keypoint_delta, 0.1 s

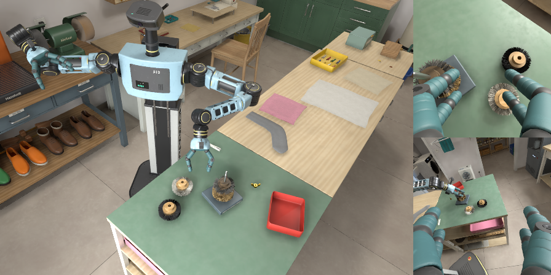R -549 653 1016, 72 44 -54, -68 25 -69, 112, tips 19 -66 131, 19 66 131, -19 66 131, -19 -66 131. L 34 969 845, 1 83 -56, -100 0 -3, 62, tips 19 39 131, 19 -39 131, -19 -39 131, -19 39 131. Base. Camera 1158, 5 68 73, 100 -7 0

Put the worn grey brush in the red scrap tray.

R500500500500500500500500500 L546459486508500494516500509t500500500i500500501m500499500r500501500 B500500500
